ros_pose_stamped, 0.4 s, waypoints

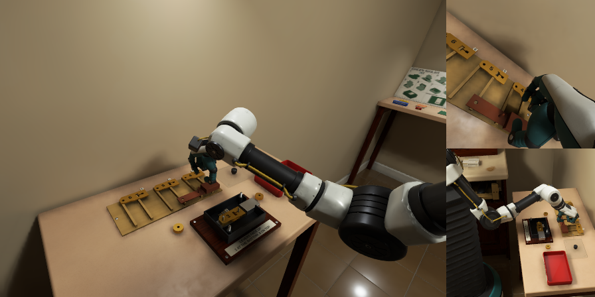R 531 -423 916, -2 1 -100, 90 -43 -2, 20, tips 17 22 107, 17 71 108, 6 44 74, -10 41 65, -22 40 59. Base. Camera 276 65 1313, 33 -82 -47, -90 -42 9
pose: {position: {x: 0.5307, y: -0.4233, z: 0.9163}, orientation: {x: -0.844, y: -0.536, z: 0.005, w: 0.009}}
gripper: {position: 0.0202}
thumb: {thumb_x: 0.0170, thumb_y: 0.0221, thumb_z: 0.1068}
index: {index_x: 0.0172, index_y: 0.0709, index_z: 0.1075}
middle: {middle_x: 0.0065, middle_y: 0.0437, middle_z: 0.0738}
ring: {ring_x: -0.0098, ring_y: 0.0408, ring_z: 0.0648}
little: {little_x: -0.0216, little_y: 0.0396, little_z: 0.0588}
base: {forward: 0.0000, left: 0.0000, turn_left: 0.000}

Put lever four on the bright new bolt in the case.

pose: {position: {x: 0.5857, y: -0.4623, z: 0.8874}, orientation: {x: -0.842, y: -0.539, z: 0.003, w: 0.006}}
thumb: {thumb_x: 0.0169, thumb_y: 0.0220, thumb_z: 0.1068}
middle: {middle_x: 0.0065, middle_y: 0.0435, middle_z: 0.0731}
ring: {ring_x: -0.0098, ring_y: 0.0401, ring_z: 0.0656}
little: {little_x: -0.0215, little_y: 0.0386, little_z: 0.0597}
base: {forward: -0.0001, left: 0.0001, turn_left: 0.000}
